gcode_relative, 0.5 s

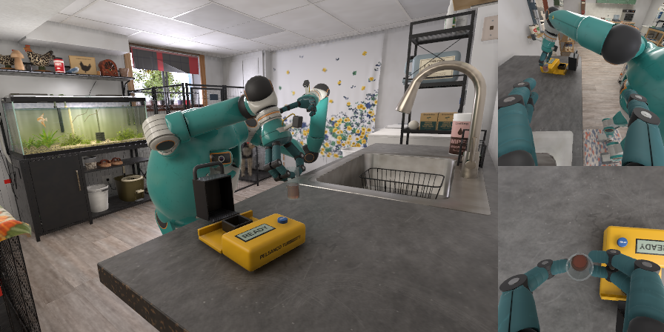R 577 -213 121, 44 -3 -90, -6 -100 1, 24, tips 0 -23 130, 12 18 131, -12 18 131. L 373 155 270, -3 -95 -32, -100 4 -2, 126, tips 0 75 145, 12 -74 147, -12 -74 147. Camera 885 -765 292, -61 76 -21, 78 62 -3

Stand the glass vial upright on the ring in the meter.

T1 G91 G1 X-54.9 Y-86.5 Z-7.2 A0.5 B0.1 C-5.4 S9.5
